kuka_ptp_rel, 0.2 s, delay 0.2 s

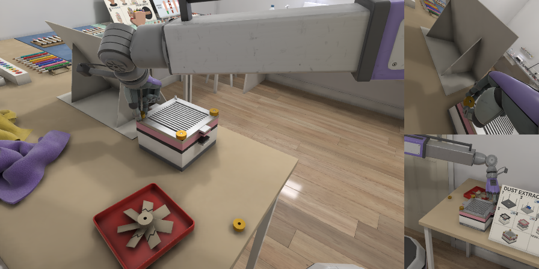R joints -16 81 250 -37 -76 87, 808 114 877, 1 1 -100, 46 -89 0, 17, tips 15 30 122, 24 63 123, 6 63 123, -8 28 65, -17 31 57. Torso joints 695. Base. Camera 391 517 1216, 40 -71 -58, -85 -52 5

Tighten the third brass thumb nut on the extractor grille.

PTP_REL {A1 0.07, A2 0.14, A3 11.1, A4 0.82, A5 -3.53, A6 4.78}
GRIP(2.4)
